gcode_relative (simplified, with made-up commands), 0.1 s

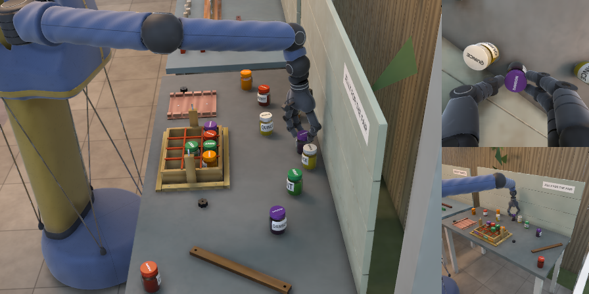R 989 -111 83, 9 2 -100, -80 60 -5, 39, tips 0 -32 177, 15 29 178, -15 29 178. Base. Camera 1214 -1734 1185, -25 78 -58, 96 27 -6

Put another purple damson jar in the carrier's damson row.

G91 G1 X0.0 Y0.0 Z0.0 A0.0 B0.0 C0.0 S22.1
M100 (thumb) 0.0 5.3 -1.9
M100 (index) 0.0 -2.8 -1.1
M100 (middle) 0.0 -3.0 -1.2
